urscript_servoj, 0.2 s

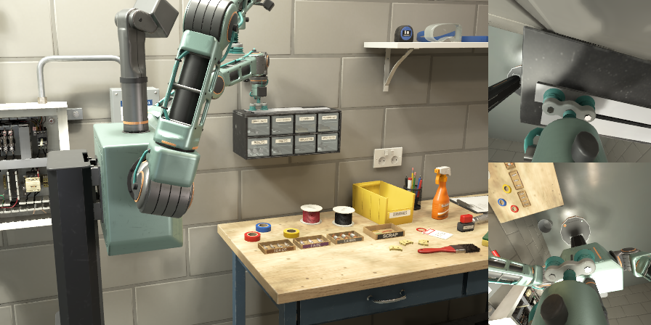R joints 165 2 58 69 -44 -110 99, 316 29 1606, 0 0 -100, 0 -100 0, 40. L joints 126 26 -21 27 25 -95 32, 598 613 1372, 0 1 -100, 100 -1 0, 40. Torso joints 836. Camera -116 -1303 1641, 32 92 -23, 95 -32 0
servoj([2.8797, 0.0353, 1.0155, 1.2013, -0.7615, -1.9213, 1.7278]) # right
rq_move(0) # right
servoj([2.2035, 0.4512, -0.3615, 0.4693, 0.4423, -1.6658, 0.5552]) # left
rq_move(0) # left
set_torso([0.836])

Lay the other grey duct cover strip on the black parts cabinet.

servoj([2.8784, 0.0338, 1.0159, 1.1990, -0.7605, -1.9222, 1.7271]) # right
servoj([2.1841, 0.4573, -0.3700, 0.4120, 0.4090, -1.7088, 0.5825]) # left
